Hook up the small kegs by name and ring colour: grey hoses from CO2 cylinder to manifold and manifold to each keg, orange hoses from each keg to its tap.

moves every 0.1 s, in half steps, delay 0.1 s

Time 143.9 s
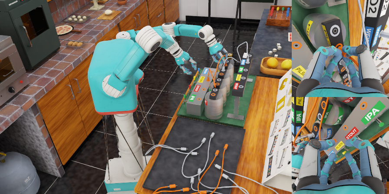C536 R540724609555584503428545552036t500475623i524500623m500525623r475500623e486644550 L591738640546581465588460525005t500514621i505500616m500496616r486500621e515707709

L503540503r540500457
hold
hold
L504518501
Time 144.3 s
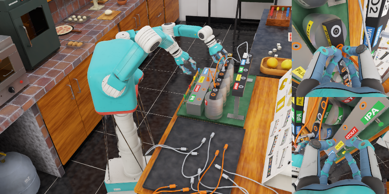C536 R539724609555584503428545552036t500475623i524500623m500525623r475500623e486644550 L592739640547581464588460525005t500514621i505500616m500496616r487500621e515708709

L500506500
L500498500
L500492500
L497492500
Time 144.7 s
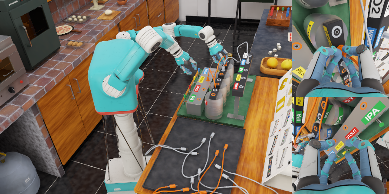C536 R540724609554584503427545552036t500475623i524500623m500525623r475500623e486644550 L592739640545582465589462524005t500514621i505500617m500496616r487500621e515707709

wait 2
Lt500480487i480500484m500519484r527500480
Lt500498499i498500499m500502499r503500499
L497492500t500501500i501500500m500499500r499500500
Lt500502500i502500500m500498500r498500500
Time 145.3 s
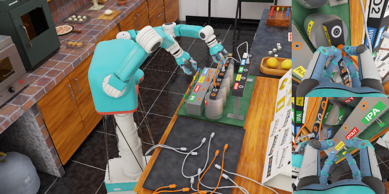C536 R540724609554584503427545552036t500475623i524500623m500525623r475500623e486644550 L592739640545582465589462524006t500515622i506500617m500496616r486500621e515707709

Lt500502499i502500499m500497499r498500499
Lt500505500i507500501m500491502r495500500
Lt500507500i511500503m500488504r493500500
Lt500507501i512500504m500487505r492500501
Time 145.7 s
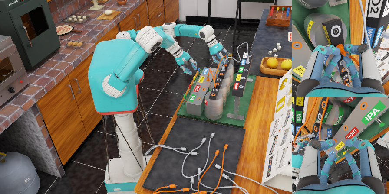C536 R540724609555584503427545552036t500475623i524500623m500525623r475500623e486644550 L592738640545582465589462524018t500521622i512500618m500489618r481500622e515706709

Lt500503501i510500504m500489504r495500501
Lr498500501
Li504500502
L499496501m500497501
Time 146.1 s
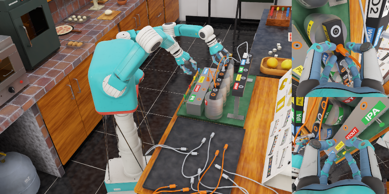C536 R540724609554584503427545552036t500475623i524500623m500525623r475500623e486644550 L592738640545582465589462524034t500525623i522500622m500478622r475500623e515706709

L499494501i503500501
Li503500501
R498498496 L493486502
R497498489504504501500 L482470511
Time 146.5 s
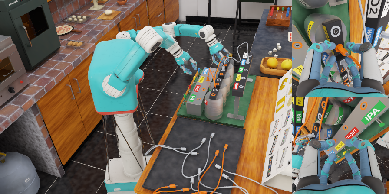C536 R540724609554584503427545552036t500475623i524500623m500525623r475500623e486644550 L592738640545582465589462524036t500525623i524500623m500476623r475500623e515706709

R497496482509508502500 L470450522
R497496476510508501500 L458428529i499500500
R497498473511508502500 L451412534
R498498469513510503500 L448406537
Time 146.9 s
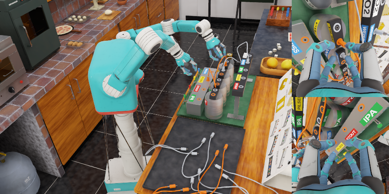C536 R540724606554584505429541557036t500475623i524500623m500525623r475500623e486644545 L586728645545582465589462524036t500525623i525500623m500475623r475500623e513701715

R499498465514512505500 L448416531504508498500
R498498463514512505500 L447436517514520496500
R498498460514514505500e487502457 L449464500522532493500
R499496459516514506500e487504454 L457490486526542491500i501500500
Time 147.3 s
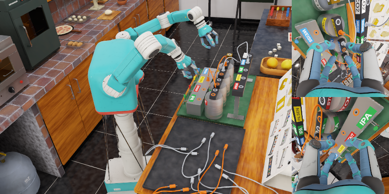C536 R540725598552585510433533567036t500475623i524500623m500525623r475500623e485645536 L575711651544583466590459516036t500525623i524500623m500475623r475500623e509693723

R499496459517514505500e488510450 L465508479528546493500
R499498459516514506500e487512448 L469512475528546493500
R499498459517514507500e486514450 L467512474527548494500
R499498459517514507500 L466512475527548494500
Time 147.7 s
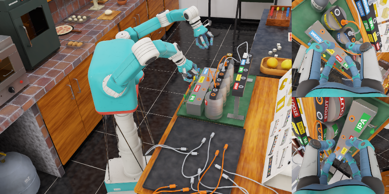C536 R540725589549586515440521577036t500475623i524500623m500525623r475500623e482647525 L566712648539587470586454477036t500525623i525500623m500475623r475500623e509690721

R498498460515514508500 L466512475527548494500
R498498460515514508500 L466512475525548496500
R499498459515514508500 L466512475524548494500
R497498458515514508500 L466512475522550496500
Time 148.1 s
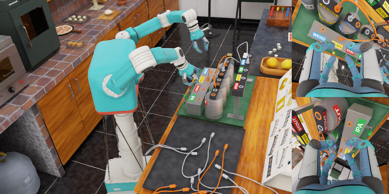C536 R540725581546586521448507585036t500475623i524500623m500525623r475500623e478651514 L559715642532591474568459440036t500525623i525500623m500475623r475500623e510690718

R497498458515514508500 L466512475521550497500
R499498459515514508500 L466514475521550497500
R499502459516514509500 L466514475521552497500
R498510460515514510500 L466512475518552497500
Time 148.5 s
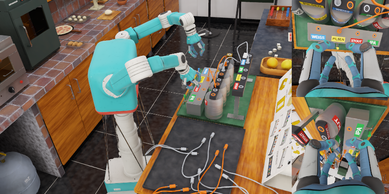C536 R540725570543586527459492591036t500475623i524500623m500525623r475500623e473657502 L551719636525595479534471410036t500525623i525500623m500475623r475500623e512689712

R499518462513514509500 L467512476518550497500
R499526467512512508500 L467512476517552499500
R498532472510510506500e497534473 L466512475517552499500
R497536476507508507500 L466512475516552500500
